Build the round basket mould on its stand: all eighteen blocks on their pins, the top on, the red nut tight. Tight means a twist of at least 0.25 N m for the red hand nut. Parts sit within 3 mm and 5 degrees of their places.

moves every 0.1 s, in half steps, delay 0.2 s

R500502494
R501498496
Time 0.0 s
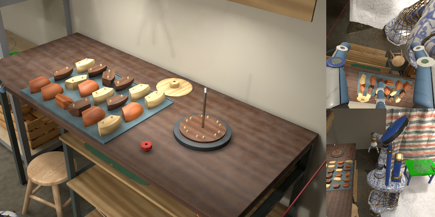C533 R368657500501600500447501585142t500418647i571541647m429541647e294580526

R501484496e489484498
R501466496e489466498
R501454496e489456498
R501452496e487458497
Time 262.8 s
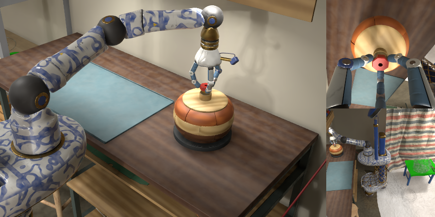C533 R540675560500600500425500434039t500472646i523514646m476514646e457624556

R497500497500384500500t500496501i504502501m496502501e514504491
R497500497500382500500i503501501
R497502497500380500500e515506489
R495500496502382501500
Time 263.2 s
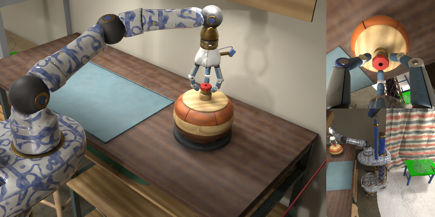C533 R540675560501600499492499400049t500467646i528516646m472516646e456623556

R497500497500382500500e515504489
R497500497500380500500i501501500
R497502497500380500500e516506490
R498500496500382500500
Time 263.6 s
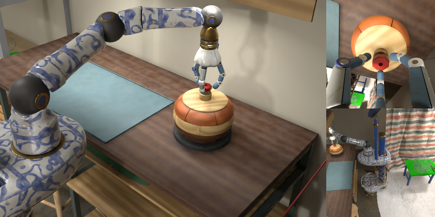C533 R540675560501600500570499428051t500466647i529516647m471517647e456621555

R497500497500382500500
R495500496500382500500e518504489
R495500496500382500500
R496500499500382500500
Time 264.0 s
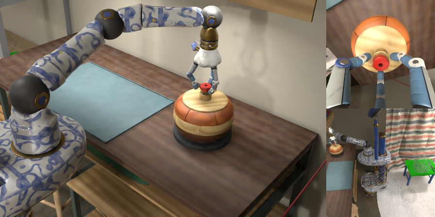C533 R540675560501600500600499506051t500466647i530517647m471517647e456618554

R496498499500380500500e518506489
R497500497500380500500
R497502497499380502500
R497500497500382500500
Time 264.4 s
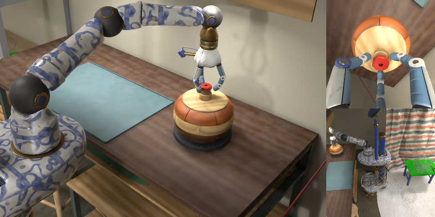C533 R539675560501600500561499579051t500466647i530517647m471517647e456615553

R497500497500382500500e519506487
R497500497500382500500
R497500497500380500500e518510489
R495500496500384500500
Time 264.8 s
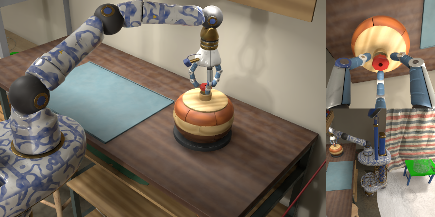C533 R540675560500600500482500598051t500466647i530517647m471517647e456613551

R495500496500402500500
R496500499500422500500
R497500497500452500500
R497500497500478500500
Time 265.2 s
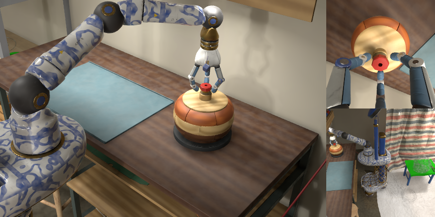C533 R540675560500600500419500558051t500466647i530517647m471517647e457610549

hold
hold
hold
R494500498501496498500t500505500i495497500m505497500
R495500496501492498500i491495500
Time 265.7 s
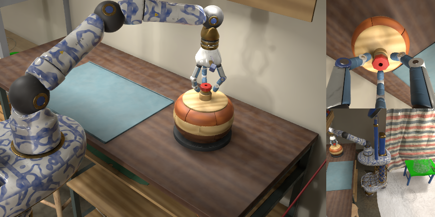C533 R540675560500600500411500545051t500466647i530517647m471517647e457609547

Rt500505500i496497500m505497500
Rt500505500i495497500m505497500
R497500497500506500500t500502499i498499499m503499499
R497500497500516500500t500505498i492495497m508496497e514528505
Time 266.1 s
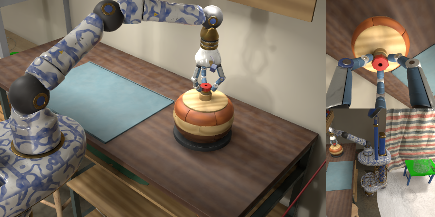C533 R540675560500600500409500542040t500472647i524514647m476514647e457609547

R497500497501536498500t500510496i486492494m514492494
R497500497501560498500t500512495i483491492m516489492
R497500497500586500500
R498500496500604500500e516536509
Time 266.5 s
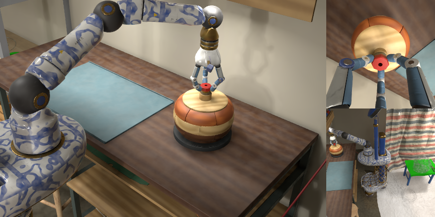C533 R539675560501600501418500557035t500474646i522512646m479514646e456609548

R497500497500612500500t500513495i482491491m516488491
R497500497500616500500
R497500495500616500500e514532505
R497500495500616500500m516488491
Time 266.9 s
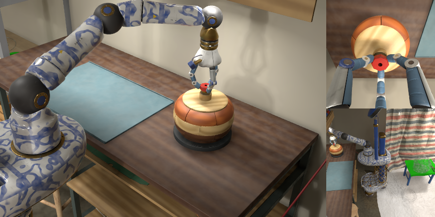C533 R540675560501600501478500598034t500474646i521512646m479513646e456612550

R497500495500616500500
R497500495501616498500e516532506
R495500496500616500500
R495500496500614500500
